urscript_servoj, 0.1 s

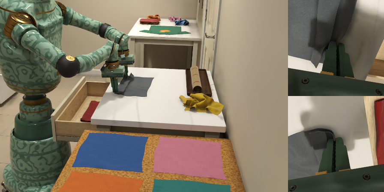R joints 71 28 -76 101 98 -114 20, 483 -103 849, 9 0 -100, -99 7 -9, 2. L joints 72 29 -76 98 98 -112 7, 500 119 848, 9 1 -100, -99 8 -9, 2. Torso joints 296. Base. Camera 781 -1632 1461, -9 92 -38, 99 11 2
servoj([1.2368, 0.4813, -1.3215, 1.7564, 1.7130, -1.9856, 0.3541]) # right
rq_move(250) # right
servoj([1.2540, 0.5042, -1.3211, 1.7046, 1.7107, -1.9483, 0.1206]) # left
rq_move(249) # left
set_torso([0.296])
set_base([0.000, 0.000, 0.0000])

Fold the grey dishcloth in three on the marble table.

servoj([1.2780, 0.4726, -1.3170, 1.7264, 1.7907, -2.0138, 0.3517]) # right
rq_move(243) # right
servoj([1.2953, 0.4933, -1.3200, 1.6757, 1.7884, -1.9834, 0.1235]) # left
rq_move(243) # left
set_base([0.000, 0.000, -0.0001])
